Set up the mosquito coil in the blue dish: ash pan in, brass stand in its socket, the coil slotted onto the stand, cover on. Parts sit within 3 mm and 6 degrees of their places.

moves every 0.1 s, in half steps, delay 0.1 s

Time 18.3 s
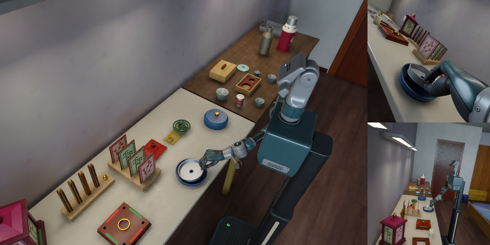C545 R537805465452587489412452499000t515539624i524551626m506552625r490543555l478542551e649756515

R500516500501500478500
R501516497502500480500
R501514497501500483500
R501510497501500485500
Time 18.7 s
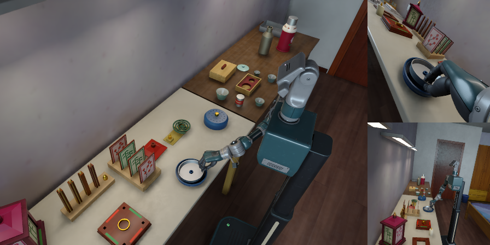C545 R537808466463593490407463499000t515539624i524550625m506552625r490543555l478542551e644755519

R501510497500500487500
R501506497501500489500
R499504498500500494500
hold
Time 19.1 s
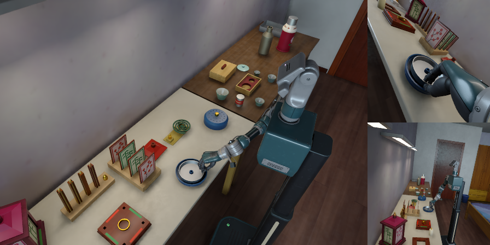C545 R538810466472595490404471499000t515539624i524550625m506552625r490543555l478542551e639755521

R501500497499500498500
hold
hold
R497498499t502512496i498496499m499494498
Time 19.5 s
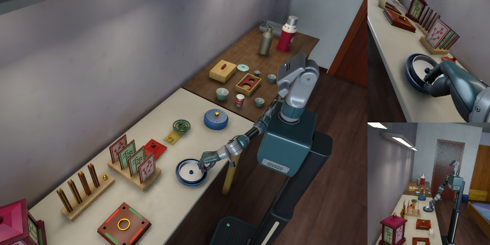C545 R538810466473596489404472499000t515539624i524550625m506552625r490543555l478542551e638755522

R495498497t501504499i499499499m500498499
R495496497t500499500i500501500m500501500
R497494497t500499500i501502500
R497484497500502500500t500499499i501502500m500502500
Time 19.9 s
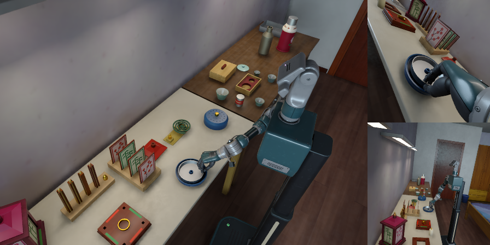C545 R537810466473596490404473499000t514536625i524551625m506553625r490543555l478542551e638755522

R496470499498506501500t500499499i500503500m500503500
R489452510496514501500t501496499i500508500m500507500r500499501l500499501e498490511
R479442524492522503500t501495499i500509500m500507500r500499502l501497503
R467446539490528501500t501496500i500507500r500498506l501498505
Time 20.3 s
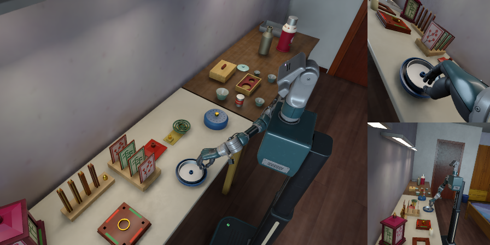C545 R535802467471595489404472506009t515533624i524556625m506557625r490543556l478542551e637754522

R459458548488532502500t500500501r500499504l500499503
R456468553488532502500r500499506l500501504
R458476552488534502500r500499505l500499504
R460482549488534502500t500501500l501499504
